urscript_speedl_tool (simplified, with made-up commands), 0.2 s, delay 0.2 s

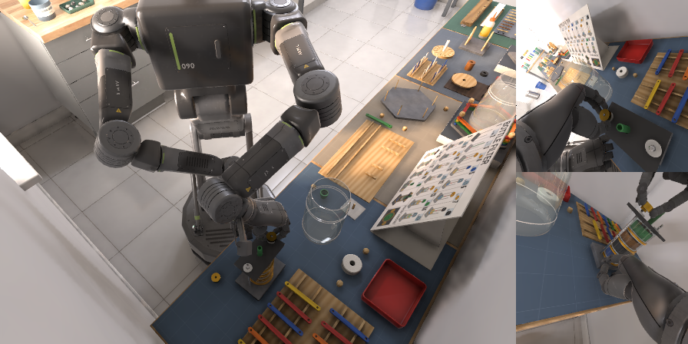R -35 883 431, 7 98 -19, 30 -20 -93, 0, tips 32 78 95, 29 111 121, 6 40 64, -10 37 59, -22 37 54. L 20 722 353, 1 100 0, -95 1 -32, 20, tips 14 -29 124, 24 -65 125, 6 -63 125, -10 -41 57, -22 -42 51. Base. Camera 893, -1 79 61, 100 2 0

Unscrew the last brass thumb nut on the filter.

right: speedl(in_tool([0.002, 0.000, 0.000, 0.00, 0.00, 0.00]), a=5)
right: rq_move(255)
right: set_thumb([0.000, 0.000, 0.000])
right: set_index([-0.004, -0.005, 0.001])
right: set_middle([0.000, 0.000, 0.000])
right: set_ring([0.000, 0.000, 0.000])
right: set_little([0.000, 0.000, 0.000])
left: speedl(in_tool([0.001, -0.002, 0.001, -0.01, 0.02, 1.96]), a=5)
left: rq_move(180)
left: set_thumb([0.001, 0.013, 0.001])
left: set_index([0.000, -0.008, 0.000])
left: set_middle([0.000, -0.006, 0.001])
left: set_ring([0.000, 0.000, 0.000])
left: set_little([0.000, 0.000, 0.000])
set_base([0.000, 0.000, 0.00])
